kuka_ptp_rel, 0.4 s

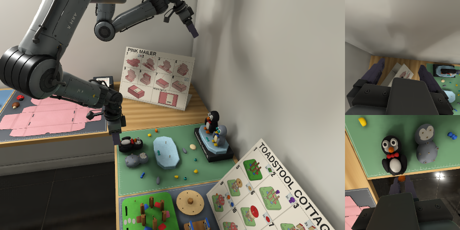R joints -37 37 -52 106 18 -54 38, 7 -184 850, 0 0 -100, 12 -99 0, 17. L joints -18 0 0 139 4 -87 -4, 410 252 1180, 56 0 -83, 0 -100 0, 94. Torso joints 683. Base. Camera 107 -920 1514, 15 79 -59, 99 -15 5

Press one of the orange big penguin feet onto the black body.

R: PTP_REL {A1 0.35, A2 -0.74, A3 0.48, A4 -1.56, A5 -1.00, A6 0.78, A7 0.40}
R: GRIP(0.0)
L: PTP_REL {A1 -0.01, A2 -0.04, A3 0.05, A4 0.02, A5 0.00, A6 -0.02, A7 -0.07}
